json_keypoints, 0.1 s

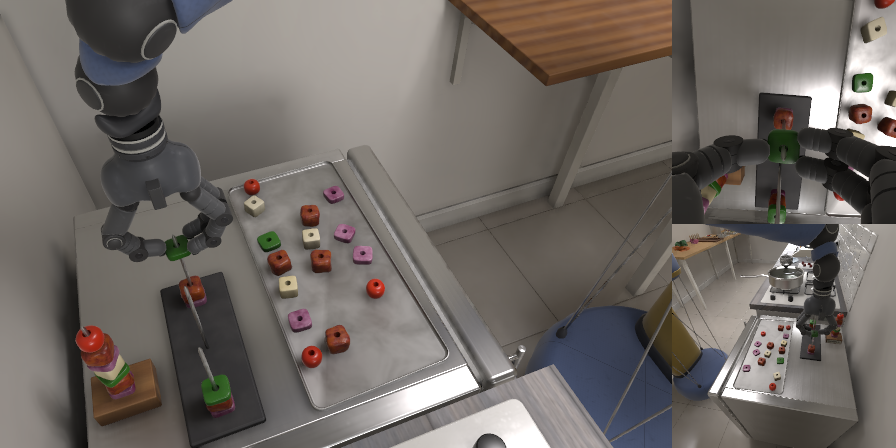R 1037 -151 988, 0 0 -100, -100 -7 0, 25, tips 0 -25 159, 15 22 160, -15 23 160. Camera 971 361 1548, -20 -64 -74, -95 31 -1
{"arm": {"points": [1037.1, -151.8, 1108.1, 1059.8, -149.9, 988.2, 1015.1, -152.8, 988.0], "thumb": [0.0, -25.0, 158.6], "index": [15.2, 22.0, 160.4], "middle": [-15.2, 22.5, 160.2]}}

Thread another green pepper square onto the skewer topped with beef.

{"arm": {"points": [1036.9, -152.0, 1070.6, 1052.4, -150.6, 950.7, 1022.3, -152.5, 950.6], "thumb": [0.0, -21.5, 157.1], "index": [15.2, 19.5, 159.6], "middle": [-15.2, 20.0, 159.5]}}
